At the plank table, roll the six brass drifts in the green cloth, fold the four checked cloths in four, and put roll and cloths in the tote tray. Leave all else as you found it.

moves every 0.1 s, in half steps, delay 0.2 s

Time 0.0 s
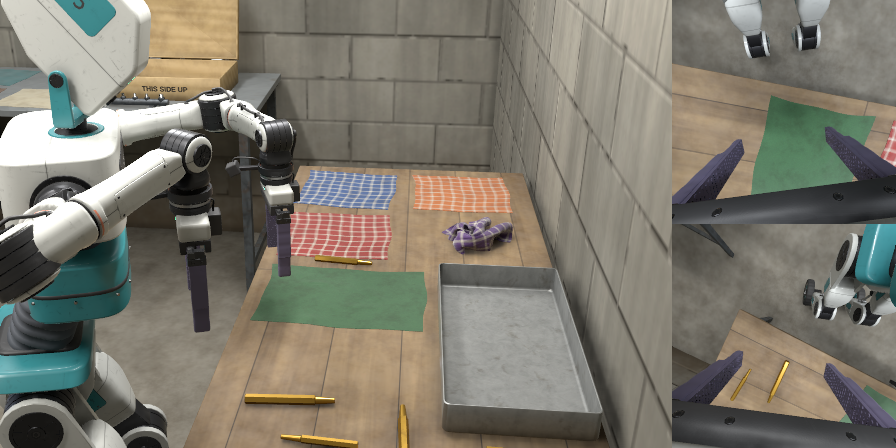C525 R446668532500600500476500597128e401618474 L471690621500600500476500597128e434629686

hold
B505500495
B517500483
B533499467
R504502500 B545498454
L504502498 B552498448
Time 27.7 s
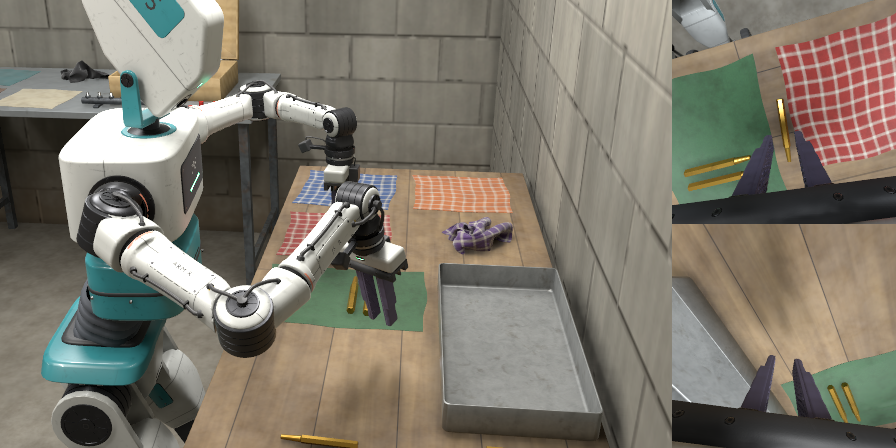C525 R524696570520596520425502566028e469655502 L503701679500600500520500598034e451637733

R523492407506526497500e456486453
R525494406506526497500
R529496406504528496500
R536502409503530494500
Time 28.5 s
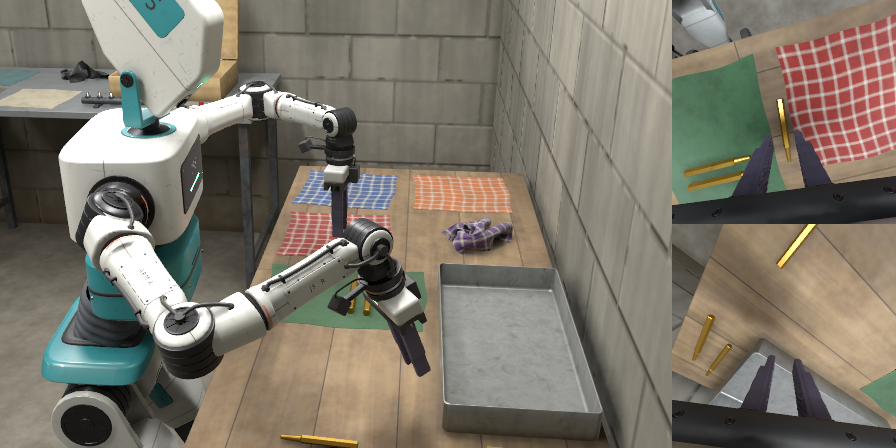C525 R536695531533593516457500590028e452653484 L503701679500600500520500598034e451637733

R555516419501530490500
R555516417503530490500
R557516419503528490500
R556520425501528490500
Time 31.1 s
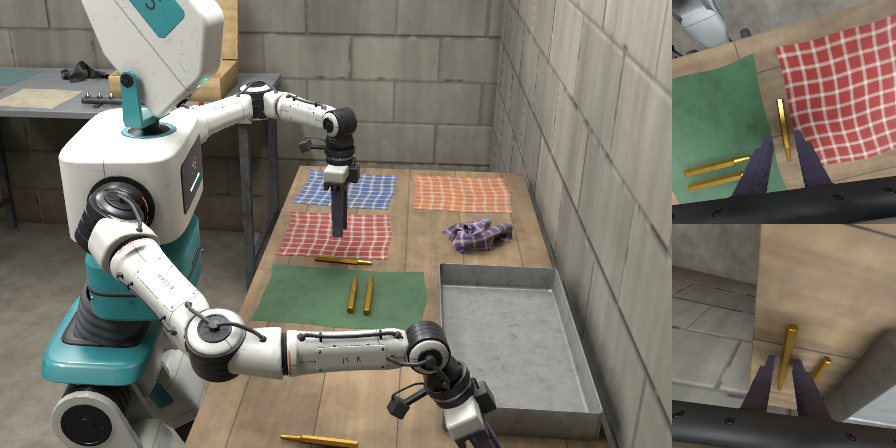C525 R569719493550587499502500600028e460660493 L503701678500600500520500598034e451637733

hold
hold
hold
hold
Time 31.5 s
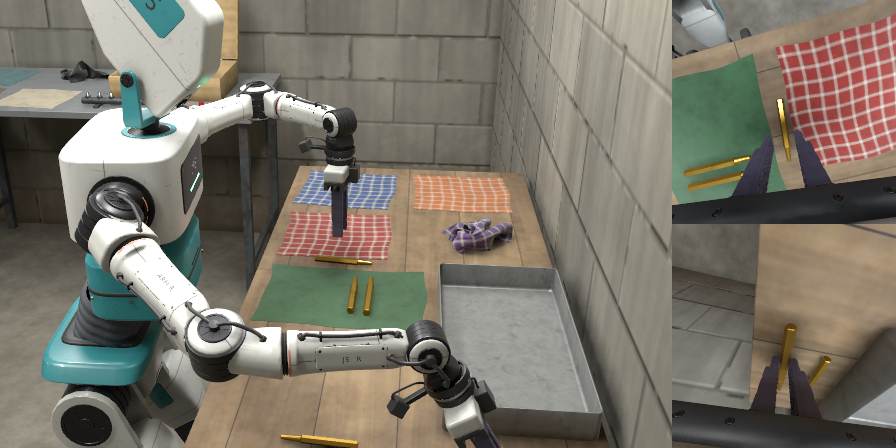C525 R569719493550587499502500600015e460660493 L503701679500600500520500598034e451637733

R494484501
R486468502
R480446500
R470432505500498500500
R462430519500494500500
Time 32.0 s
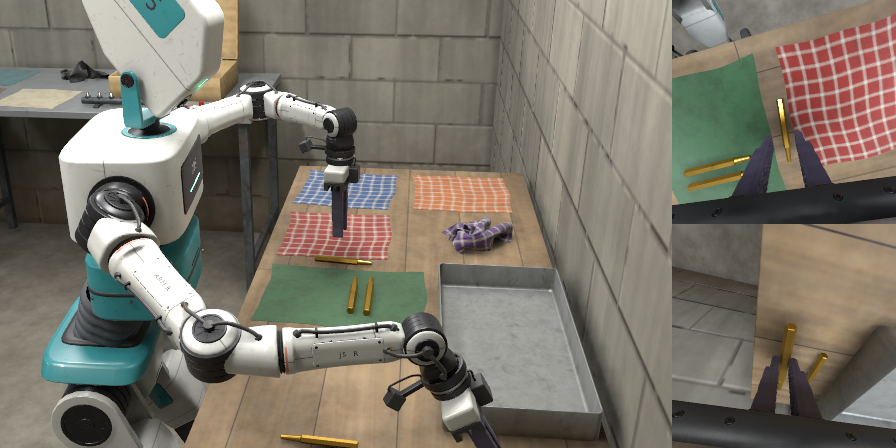C525 R567715493550587499502500600015e458659492 L503701678500600500520500598034e451637733

R456438533500490500500
R450460552500480500500e464482470
R448480568500470500500
R447492579502466502500
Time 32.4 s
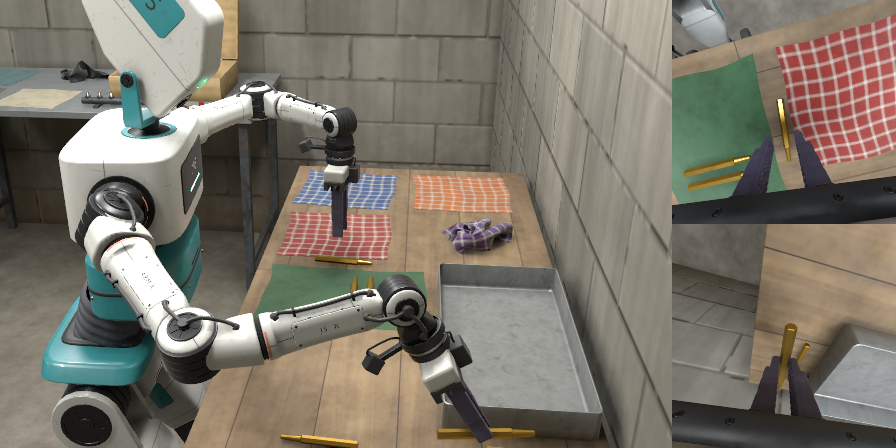C525 R558700498550586501496501600015e452655485 L503701678500600500520500598034e451637733

R445496585502466502500
R445496585500466500500
R445496583500466500500
R447496583502466502500
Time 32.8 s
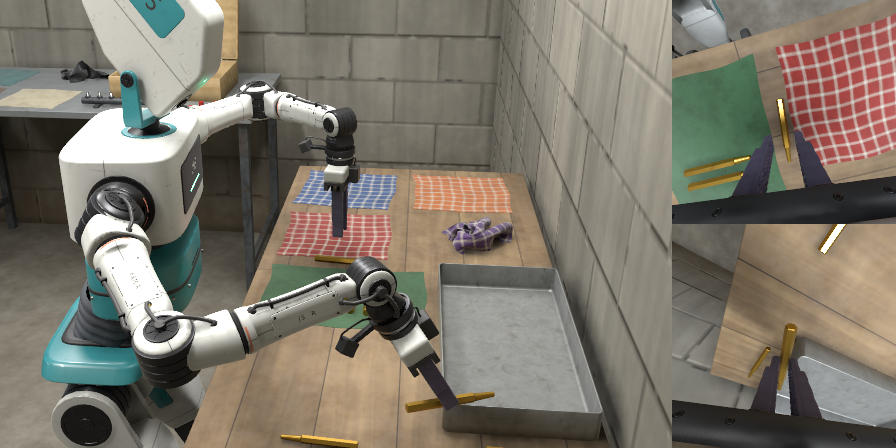C525 R548699513549587512475500597015e445654480 L503701678500600500520500598034e451637733

R447496583502466502500
R447496583500466500500
R447496583500468500500
R450496586500468500500
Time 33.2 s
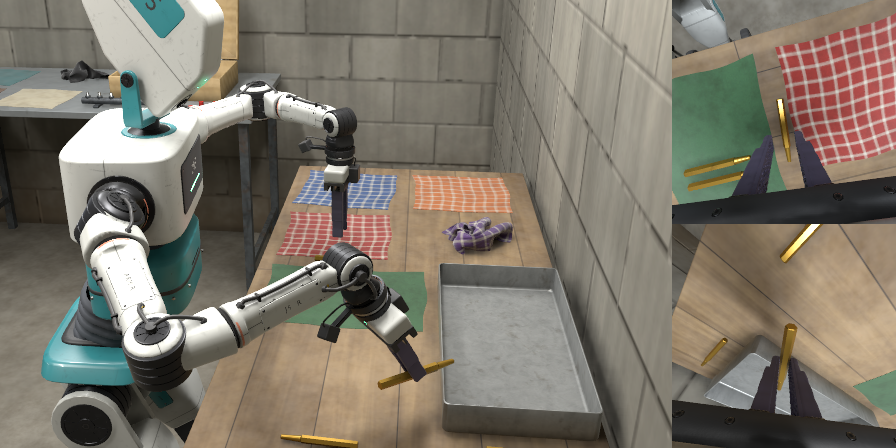C525 R534698534543587526448500586015e442654479 L503701678500600500520500598034e451637733

R456498588500466500500e519502510
R468502588502470502500
R478502591502476502500
R485504592500478500500
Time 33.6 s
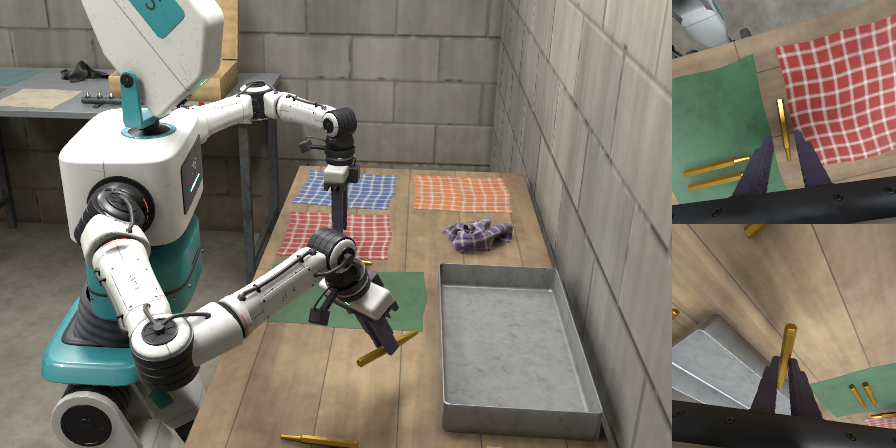C525 R525698550536587534431501572015e444655480 L503701678500600500520500598034e451637733

R489504594500478498500
R489506596502476500500
R491506596502476500500
R491506594500478500500
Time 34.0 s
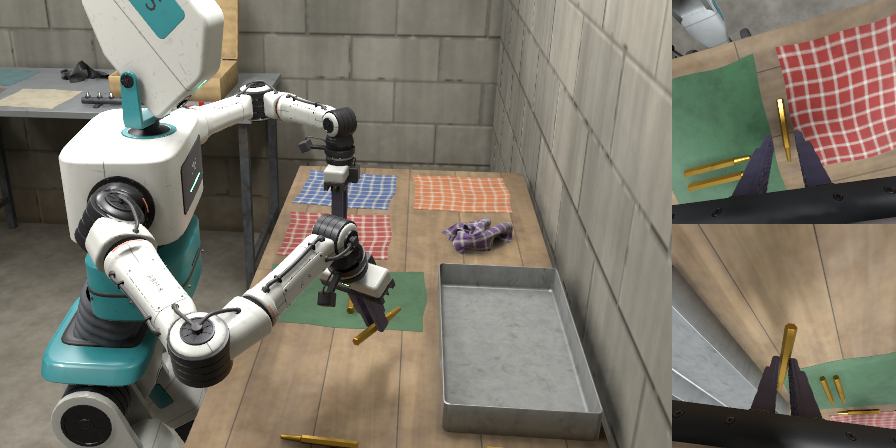C525 R521699574528587541417500556015e455659488 L503701678500600500520500598034e451637733

R489506594500478500500
R489506594502478500500
R491506594502478498500
R491504594500478498500
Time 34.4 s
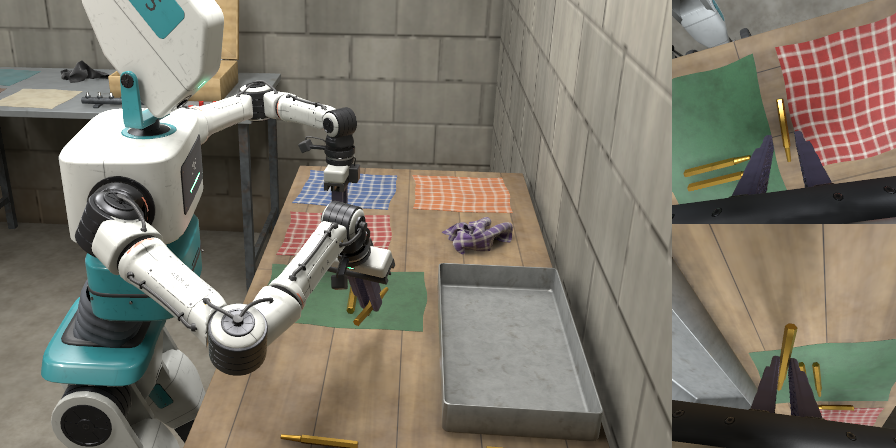C525 R519701595520587545409500541015e466663501 L503701679500600500520500598034e451637733

R490504592500478500500
R490506592502478500500e532496571
R490506592502478500500
R490512586502478500500
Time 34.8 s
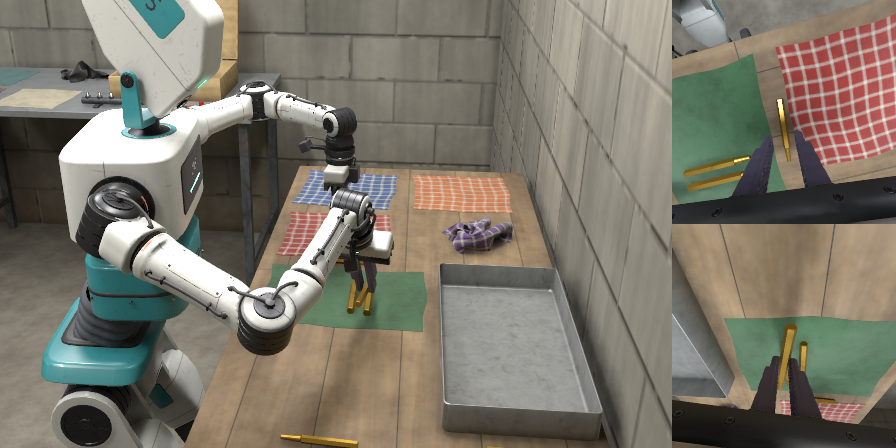C525 R517702616512587548403500524015e475664517 L503701679500600500520500598034e451637733

R491522576500480498500
R494534549500488498500
R497542523
R501540506
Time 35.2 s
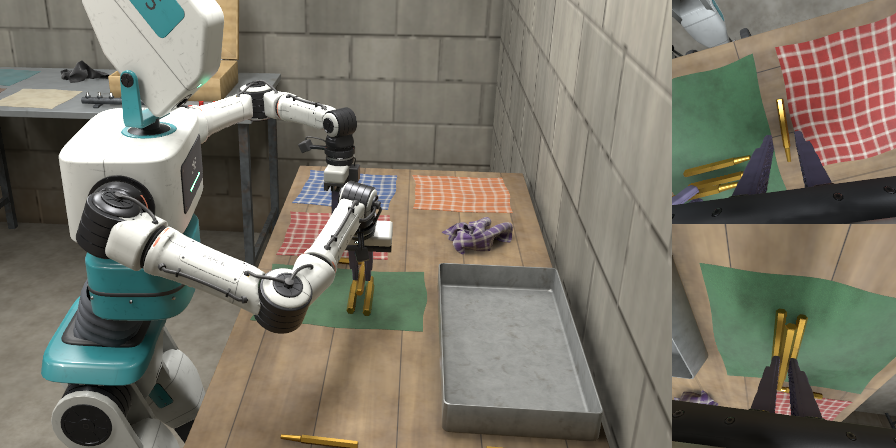C525 R515706634504587549400500509015e480664533 L503701679500600500520500598034e451637733

R500532500
R500516500
hold
hold
